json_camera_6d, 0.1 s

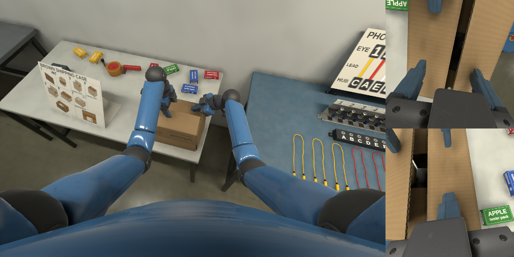R 8 -99 895, -68 12 72, 19 -92 34, 0. L -105 -101 862, 15 43 89, -26 89 -38, 80. Base. Head 0 61. Camera 1738, 0 -48 -88
{"right": {"position": [0.008, -0.099, 0.895], "rotation": [-0.705, -0.369, -0.605, 0.195, -0.922, 0.335], "gripper": 0.000}, "left": {"position": [-0.105, -0.101, 0.862], "rotation": [0.955, 0.174, -0.240, -0.258, 0.886, -0.385], "gripper": 0.080}, "base": [0.000, 0.000, 0.000], "head": [0.000, 1.071]}

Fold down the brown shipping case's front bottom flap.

{"right": {"position": [0.008, -0.095, 0.902], "rotation": [-0.713, -0.373, -0.593, 0.193, -0.918, 0.347], "gripper": 0.000}, "left": {"position": [-0.135, -0.102, 0.884], "rotation": [0.949, 0.151, -0.278, -0.265, 0.859, -0.439], "gripper": 0.080}, "base": [0.000, 0.000, 0.000], "head": [0.002, 1.070]}
